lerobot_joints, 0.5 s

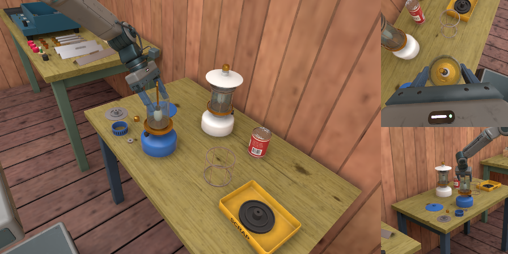R joints -3 36 11 97 -51 53 -70, 636 -2 200, 23 -49 -84, -90 -43 1, 77. Torso joints 404. Base. Camera 257 -586 661, 52 58 -63, 77 -64 5
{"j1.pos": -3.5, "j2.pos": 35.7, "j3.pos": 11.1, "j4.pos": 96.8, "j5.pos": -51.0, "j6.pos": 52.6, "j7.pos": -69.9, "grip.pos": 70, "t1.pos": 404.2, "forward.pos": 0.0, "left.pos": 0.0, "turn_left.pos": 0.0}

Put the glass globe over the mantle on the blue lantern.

{"j1.pos": -3.7, "j2.pos": 36.3, "j3.pos": 10.8, "j4.pos": 96.9, "j5.pos": -51.5, "j6.pos": 52.0, "j7.pos": -69.2, "grip.pos": 66, "t1.pos": 404.3, "forward.pos": 0.0, "left.pos": 0.0, "turn_left.pos": 0.0}
